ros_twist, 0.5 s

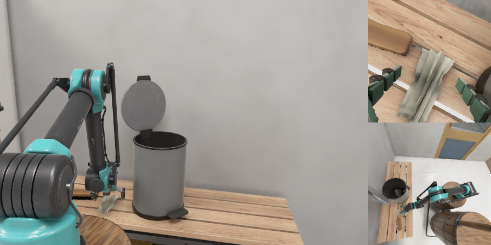R -82 662 27, -26 47 -85, 88 48 0, 116. Camera 662 -452 782, -31 91 -26, 94 34 5

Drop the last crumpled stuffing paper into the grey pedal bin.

twist: {linear: {x: 0.000, y: -0.002, z: -0.020}, angular: {x: 0.00, y: 0.01, z: 0.00}}
gripper: {position: 0.066}
